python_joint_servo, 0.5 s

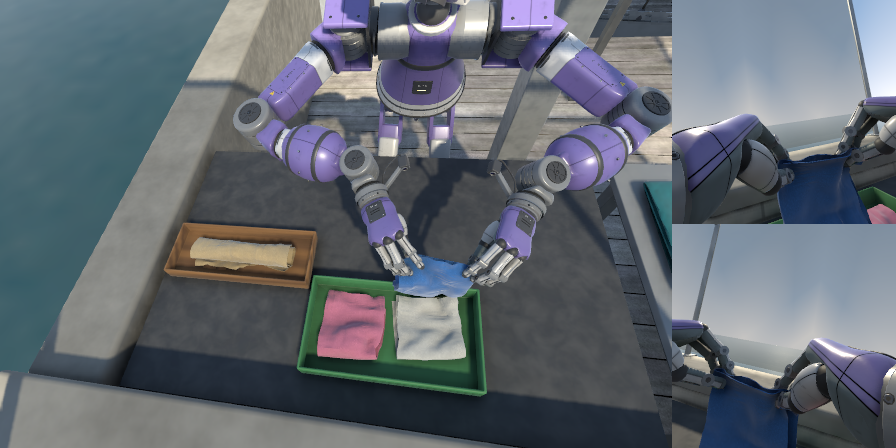R joints 99 42 -76 113 6 -45 97, 621 -10 1038, 52 53 -67, 79 0 61, 0, tips 13 41 125, 26 48 125, 2 51 127, -13 47 122. L joints 91 55 -67 113 13 -31 90, 621 91 1037, 50 -57 -65, -79 0 -61, 0, tips 17 -43 123, 21 -58 125, 4 -57 124, -12 -53 122. Torso joints 395. Base. Camera 909 -49 1647, -51 -16 -85, -14 98 -11
right.servo_j([1.722, 0.741, -1.326, 1.969, 0.103, -0.779, 1.693])
right.gripper.move(0.000)
right.move_thumb(0.013, 0.041, 0.125)
right.move_index(0.026, 0.048, 0.125)
right.move_middle(0.002, 0.051, 0.127)
right.move_ring(-0.013, 0.047, 0.122)
left.servo_j([1.585, 0.955, -1.167, 1.974, 0.232, -0.532, 1.567])
left.gripper.move(0.000)
left.move_thumb(0.017, -0.043, 0.123)
left.move_index(0.021, -0.058, 0.125)
left.move_middle(0.004, -0.057, 0.124)
left.move_ring(-0.012, -0.053, 0.122)
torso.move(0.395)
base.move(0.000, 0.000, 0.000)

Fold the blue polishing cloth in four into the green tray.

right.servo_j([1.633, 0.654, -1.295, 1.743, -0.111, -0.606, 1.755])
right.move_thumb(0.018, 0.069, 0.112)
right.move_index(0.019, 0.035, 0.119)
right.move_middle(0.005, 0.040, 0.121)
right.move_ring(-0.013, 0.048, 0.122)
left.servo_j([1.488, 0.818, -1.097, 1.750, 0.053, -0.400, 1.565])
left.move_thumb(0.018, -0.065, 0.112)
left.move_index(0.020, -0.041, 0.119)
left.move_middle(0.004, -0.052, 0.122)
